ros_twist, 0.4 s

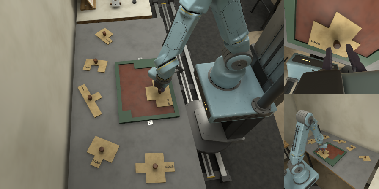R 401 69 66, 1 -1 -100, 64 -77 1, 34. Base. Camera 561 608 921, -6 -52 -85, -99 12 0

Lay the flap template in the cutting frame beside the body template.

twist: {linear: {x: 0.160, y: 0.139, z: 0.028}, angular: {x: 0.00, y: 0.01, z: -0.14}}
gripper: {position: 0.034}
cmd_vel: {linear: {x: 0.000, y: 0.000}, angular: {z: 0.000}}
